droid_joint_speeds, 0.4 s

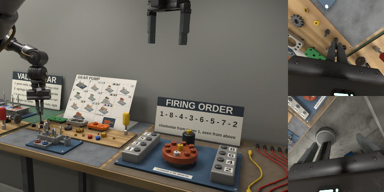R joints -30 147 39 90 -82 47 127, 499 -389 486, 0 0 -100, 0 -100 0, 110. L joints 97 66 -122 114 -65 -8 18, 401 451 94, 1 0 -100, -89 46 -1, 7. Torso joints 862. Camera 36 -891 484, 60 77 -22, 79 -61 3

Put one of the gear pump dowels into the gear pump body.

[0.00, -0.01, 0.01, 0.02, 0.01, -0.02, 0.03, 0.00, 0.15, -0.28, 0.07, 0.53, -0.16, 0.00, 0.14, 1.00, 0.007]
